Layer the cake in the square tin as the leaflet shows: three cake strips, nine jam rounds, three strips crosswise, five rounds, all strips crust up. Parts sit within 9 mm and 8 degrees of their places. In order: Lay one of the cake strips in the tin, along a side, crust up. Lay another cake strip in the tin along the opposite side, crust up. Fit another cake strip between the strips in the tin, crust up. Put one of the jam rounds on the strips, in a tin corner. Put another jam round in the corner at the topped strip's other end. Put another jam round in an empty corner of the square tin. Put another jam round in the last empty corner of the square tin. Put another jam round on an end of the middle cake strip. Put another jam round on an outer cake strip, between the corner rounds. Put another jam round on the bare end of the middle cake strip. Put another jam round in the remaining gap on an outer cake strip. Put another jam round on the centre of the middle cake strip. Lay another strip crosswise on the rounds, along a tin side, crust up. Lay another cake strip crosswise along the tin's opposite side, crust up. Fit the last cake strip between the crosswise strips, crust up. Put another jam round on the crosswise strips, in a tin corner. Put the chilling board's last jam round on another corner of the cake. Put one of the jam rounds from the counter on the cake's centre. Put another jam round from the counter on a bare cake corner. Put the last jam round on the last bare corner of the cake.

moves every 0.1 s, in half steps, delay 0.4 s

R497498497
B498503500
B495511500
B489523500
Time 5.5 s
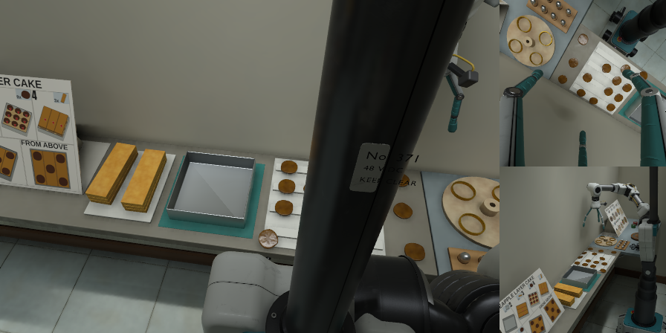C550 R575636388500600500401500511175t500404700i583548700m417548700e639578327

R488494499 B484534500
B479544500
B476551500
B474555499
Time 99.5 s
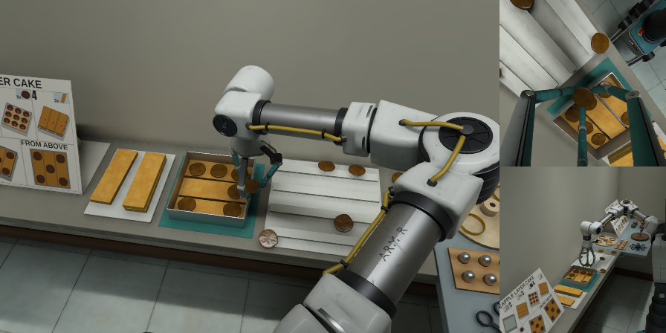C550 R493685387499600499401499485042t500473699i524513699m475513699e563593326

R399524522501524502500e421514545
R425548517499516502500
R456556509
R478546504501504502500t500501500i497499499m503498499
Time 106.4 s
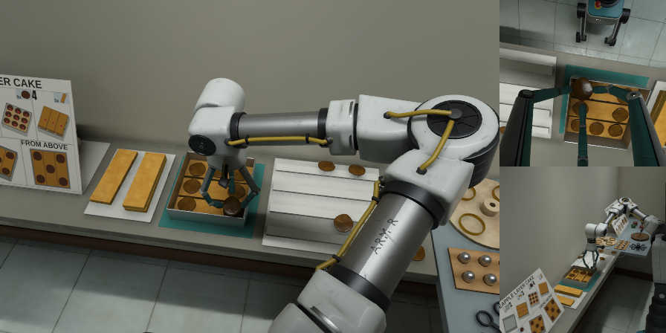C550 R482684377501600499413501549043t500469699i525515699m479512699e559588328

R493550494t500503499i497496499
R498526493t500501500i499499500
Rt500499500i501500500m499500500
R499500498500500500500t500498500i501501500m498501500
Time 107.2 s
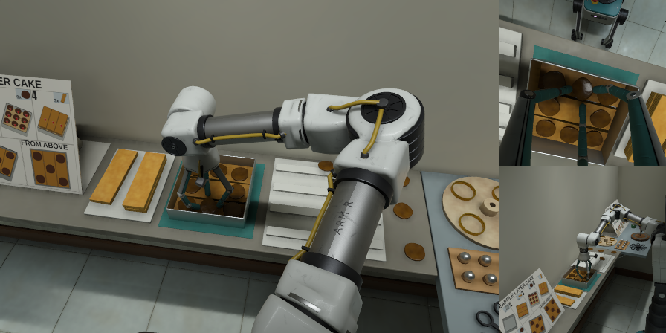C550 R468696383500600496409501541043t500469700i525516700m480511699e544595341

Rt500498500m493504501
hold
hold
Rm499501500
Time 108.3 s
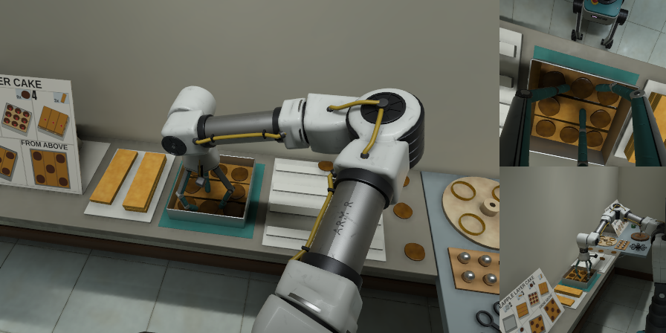C550 R468696383500600496409501541060t500463700i531518700m469518700e544595341

R599476486501510498500
R613494481501510498500e583502438
R617500480501512498500e581506433
R617502480502512499500e578508428
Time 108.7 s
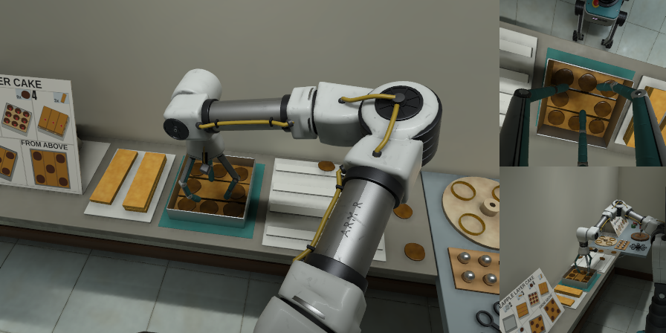C550 R473685384499600496409501542065t500461700i534519699m466519699e547590338

R617500480502512499500e574514427
R617502480501512498500e568516425
R615500480501512498500e561520428
R615500482501512498500e559518423
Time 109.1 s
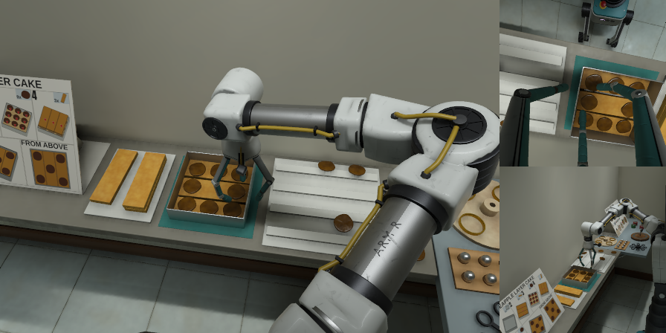C550 R494684381500600497412501548066t500461700i534519699m466519699e561590327

R615500482501512498500e555522422
R617500482502512499500e548522424
R617504480501512498500e543524425
R615510482501510498500e538526430
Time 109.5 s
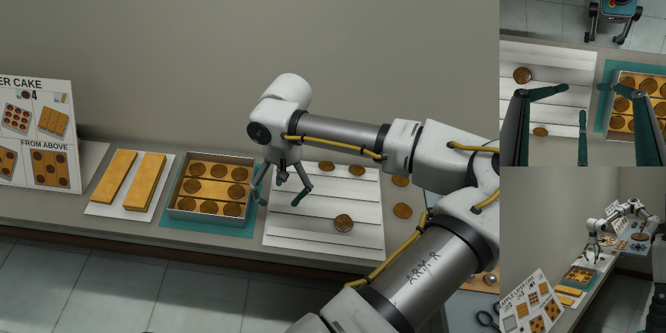C550 R515685378500600498416501555066t500461700i534519699m466519699e574592314

R606516483501508498500e531528438
R585524486e523524454
R561524488
R533516494
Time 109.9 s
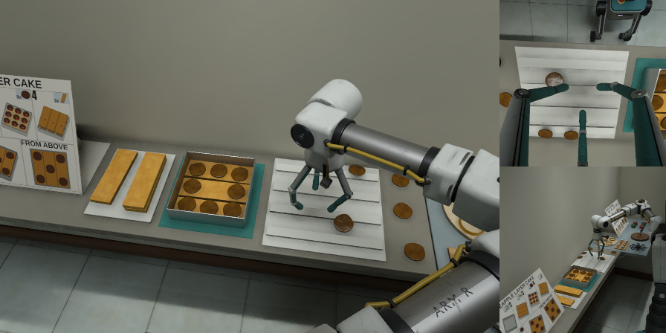C550 R537685375500600499421500561066t500461700i534519699m466519699e583596299

hold
hold
hold
hold
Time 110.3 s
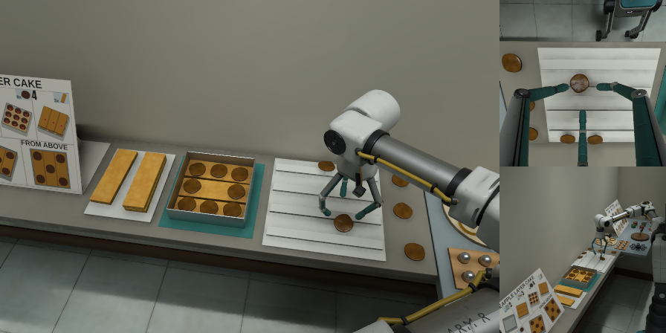C550 R552690373500600499422500563066t500461700i534519699m466519699e588600290

R498514499
R500530500
R500540500
R502538501
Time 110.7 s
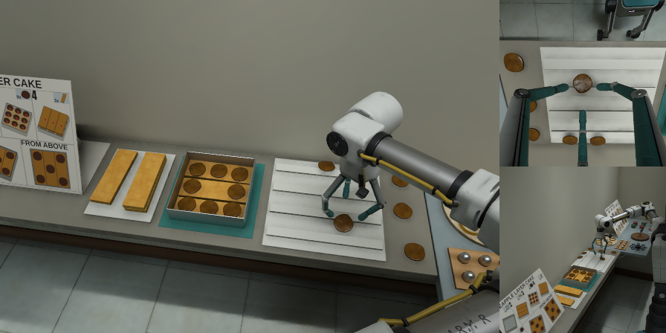C550 R553690373500600499422501563066t500461700i534519699m466519699e588600290

R498528499
R499516498t500503500i497499500m502499500
Rt500504499i495497499m505497499
R497500495t500502500i498499500m502499500
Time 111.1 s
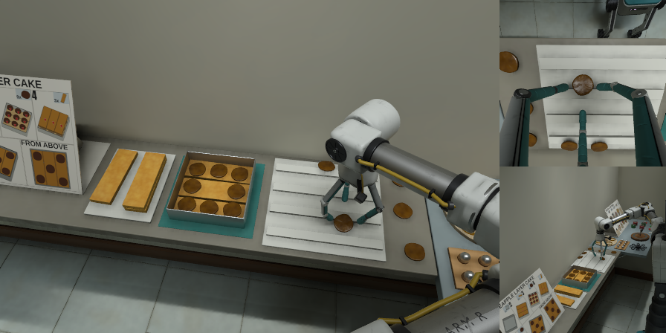C550 R553695373500600499422501563066t500461700i534519699m466519699e588602290

R497498495t500501500i499499500m501499500
R497498495t500504500i495497500m504497500
R497498495t500502500i498499500m502499500
R497496495t500505500i496498500m504498500
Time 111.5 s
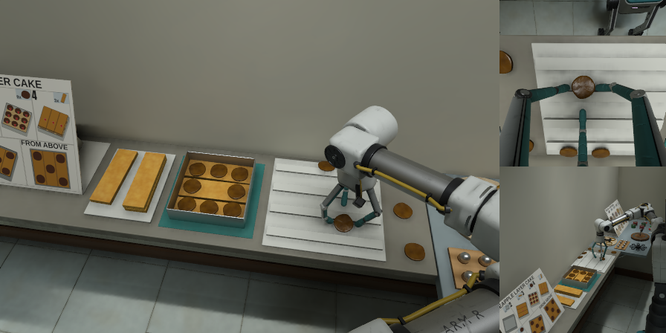C550 R554699373500600499422501563058t500464699i531517699m469518699e588603291

Rt500500501i501500500m504498500
R497494497t500499500
Rt500501500i499499500m501500500
R499492498t500506499i493496499m504498499
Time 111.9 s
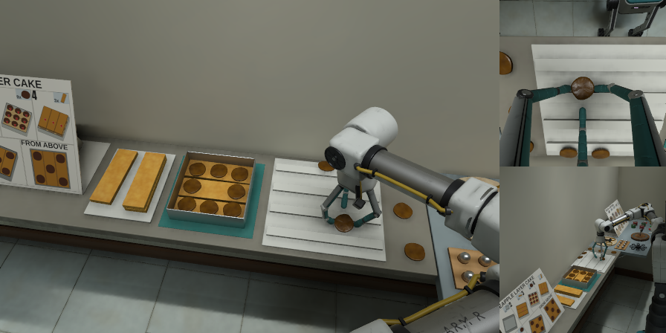C550 R553699372500600499422501563053t500466699i528516699m472516699e588603291

R499488498
R498482499t500506499
Ri496495499
R498490499i496494499
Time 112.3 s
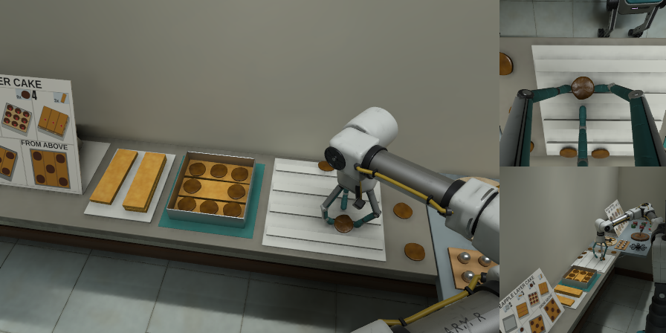C550 R553699372500600499422501563050t500467700i528516699m475514699e588603290

hold
hold
hold
R487478501500502500500
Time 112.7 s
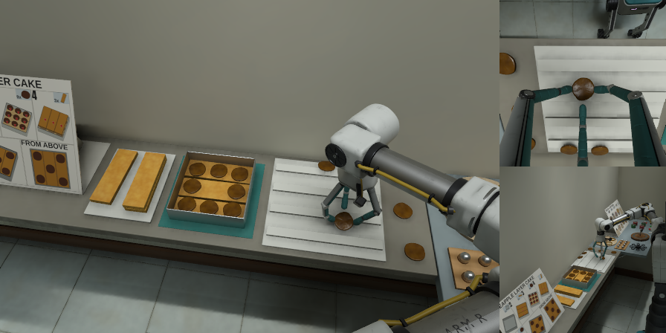C550 R553697372500600499422501563045t500469699i526517699m479512698e588603290

R474460505500506500500e495482509
R442446515501512498500e485472531
R415446524501516498500e475468553
R392454532500520500500e465466567
R383462534500522500500e458470576
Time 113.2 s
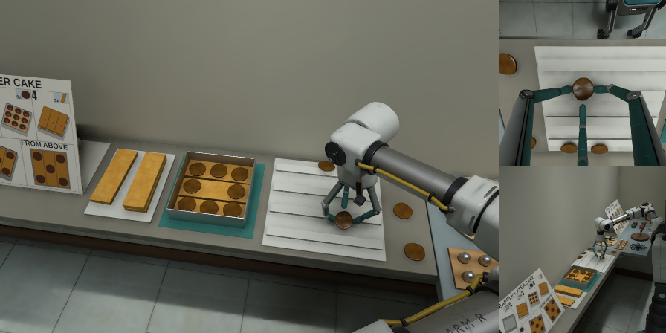C550 R553695372500600499423501563044t500470699i526516699m479512698e588603290

R378474535500522500500e451472580
R378484535500522500500e447476579
R378492537499522502500e440482583
R378494535499522502500e437484578
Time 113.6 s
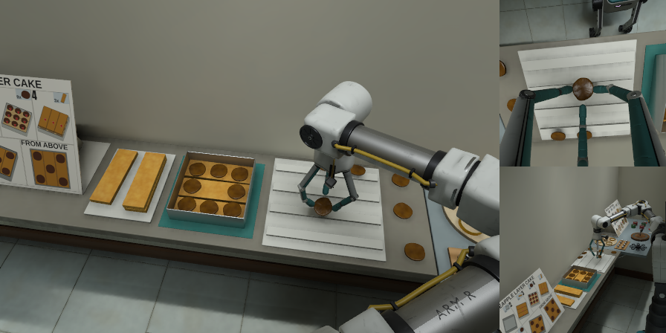C550 R537686377501600500430501571044t500470699i526516699m479512698e584597298

R378496535502522501500e431486579
R378496535502522501500e428490574
R378498535502524501500e420494573
R378498537502522501500e416496570
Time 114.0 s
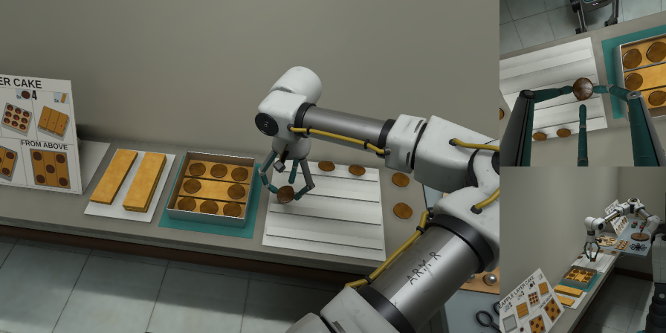C550 R516684384501600499440501580043t500470699i525515699m479512698e574592314

R378500537502522501500e413502567
R385504535502522501500e415504560
R415532524499516502500e435520547
R449560513499510502500e460534533
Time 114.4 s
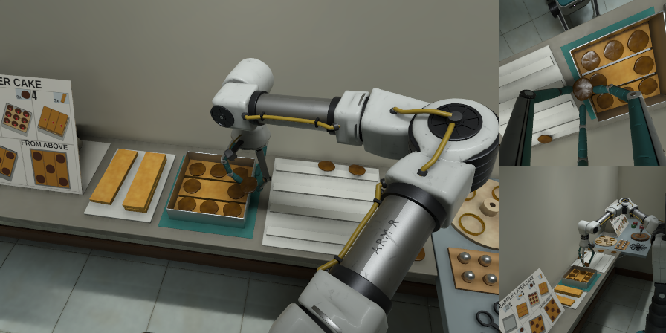C550 R494684391501600499453501588043t500470699i525515699m479512698e560589328

R480566505
R494550500t500502499i498496499
R498524499t500501500i499499500
Rt500499500i500501500m499500500
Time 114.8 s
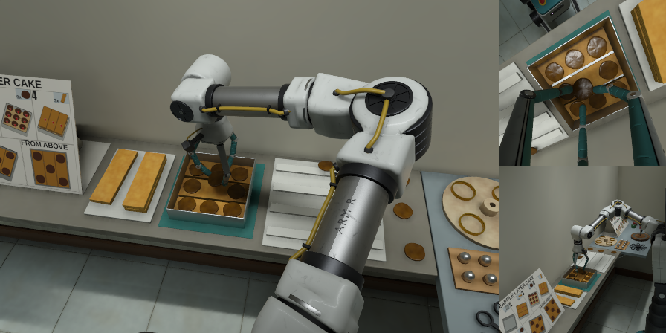C550 R476687397501600499463501593043t500471699i525515699m479512698e544589340

Rt500499500i501501500m499501500
Rt500498500i502501500m498501500
Rt500497500i503501500m497502500
Rt500495500i505502500m493504500
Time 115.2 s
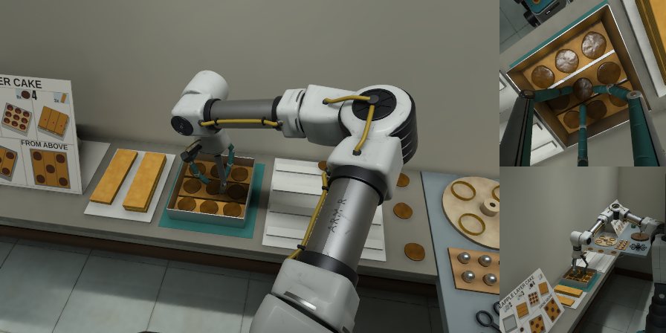C550 R474696397500600499464501593044t500470699i526515699m479512698e542595342

Rm493504501
hold
Rm497502501
hold
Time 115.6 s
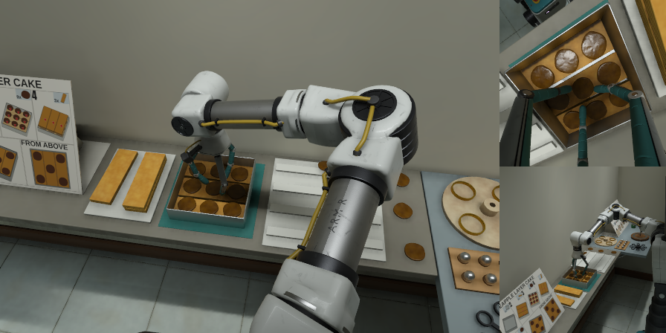C550 R474696397500600499464501593050t500467699i528517699m476514698e542595342

hold
R497472497
R495448496502498499500t500497500i503501500m497501500
R488432497502494499500t500491500i507504500m492504500
R478438498500486500500t500486500i512507500m488507500
R460458502498474499500t500488500i511506500m489507500e473482509
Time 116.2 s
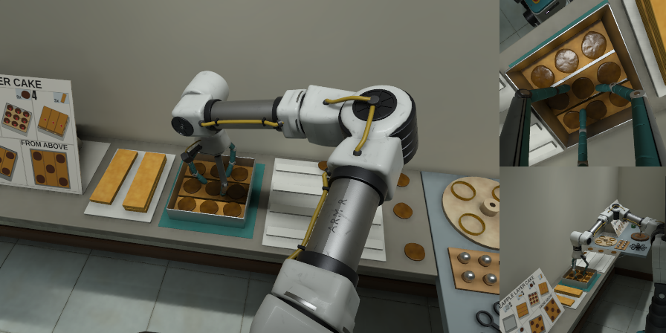C550 R474696397500600499464501593060t500464699i531518699m469518699e542595342

R443480503498464499500i507504500m493504500
R432492504500458500500
R429498503500456500500
R431498504500454500500
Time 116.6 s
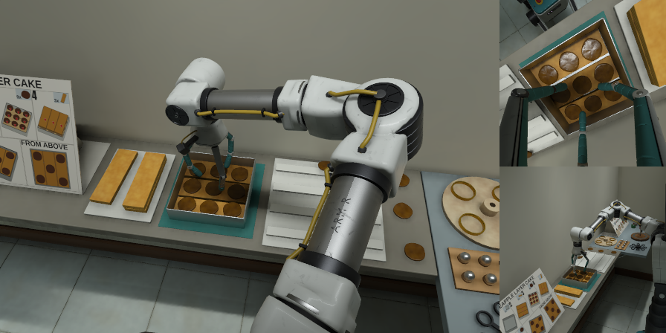C550 R473686397500600500461500592077t500455699i538522700m461522700e542590341

R431500504500454500500
R430498506500454500500e447512521
R431498504500456500500e443508520
R431498504500456500500
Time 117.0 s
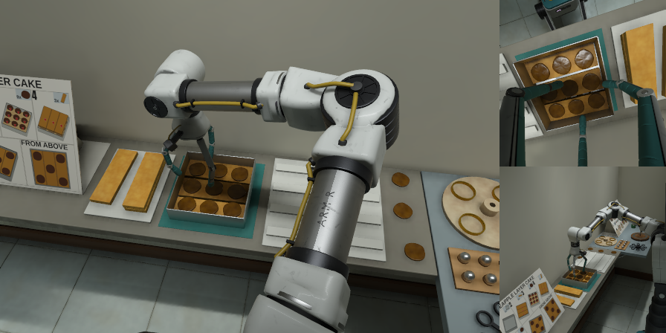C550 R462684398500600499440501580091t500448699i545526700m455526700e533590345

R429498503502456501500
R428498505502454501500
R426498505502454501500
R426498505500456500500
